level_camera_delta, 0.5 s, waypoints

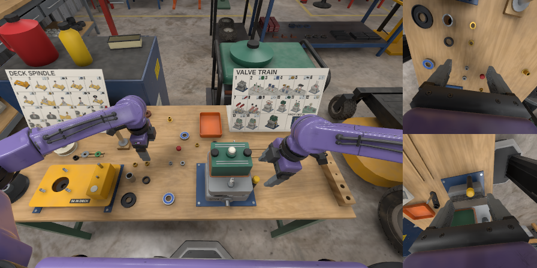R 211 530 246, -22 98 0, 1 0 -100, 77. L -206 583 366, 0 100 0, -1 0 100, 80. Base. Camera 715, 0 80 60, 100 0 0

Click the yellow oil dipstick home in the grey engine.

R585445509500499476503 L500500500500500500500 B500500500
